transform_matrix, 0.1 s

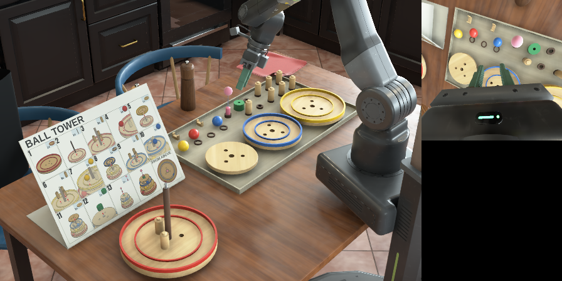R 532 168 169, 4 37 -93, 69 -68 -25, 36. Base. Camera -1066 1063 1152, 75 -37 -55, -44 -90 -1
matrix: 0.719 0.694 0.035 0.532 0.634 -0.677 0.375 0.168 0.284 -0.247 -0.927 0.169; gripper: 0.036
base: 0.000 0.000 0.000

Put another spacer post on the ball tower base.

matrix: 0.645 0.756 0.112 0.570 0.674 -0.632 0.383 0.129 0.360 -0.171 -0.917 0.161
